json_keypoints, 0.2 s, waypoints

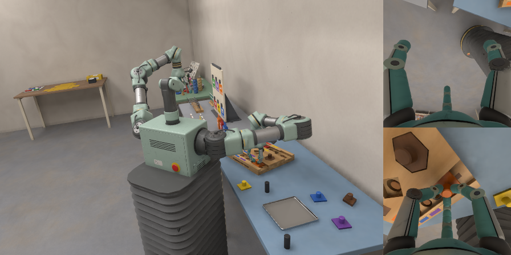R 404 -241 878, 0 0 -100, -98 18 0, 17, tips 0 -17 146, 14 8 146, -14 8 146. L 502 317 1216, 0 0 -100, 0 -100 0, 142, tips 0 82 147, 71 -41 147, -71 -41 147. Base. Camera -870 -787 1648, 74 56 -37, 57 -82 -11
{"right": {"points": [404.0, -241.6, 997.7, 422.0, -244.7, 877.6, 385.7, -238.0, 877.7], "thumb": [0.0, -17.2, 146.3], "index": [14.4, 7.6, 146.2], "middle": [-13.8, 7.8, 146.4]}, "left": {"points": [502.3, 316.7, 1335.5, 502.1, 235.6, 1215.5, 502.1, 397.7, 1215.5], "thumb": [0.0, 82.0, 146.6], "index": [71.1, -41.1, 146.5], "middle": [-71.1, -41.0, 146.5]}, "base": [0.0, 0.0, 0.000]}

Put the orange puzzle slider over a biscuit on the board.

{"right": {"points": [424.0, -202.6, 997.4, 434.0, -204.3, 877.3, 411.5, -200.2, 877.6], "thumb": [0.0, -9.3, 143.1], "index": [4.4, 2.7, 141.3], "middle": [-4.7, 0.8, 141.3]}, "left": {"points": [502.5, 317.2, 1335.3, 502.4, 236.0, 1215.4, 502.4, 398.1, 1215.3]}, "base": [-0.1, -0.5, 0.000]}
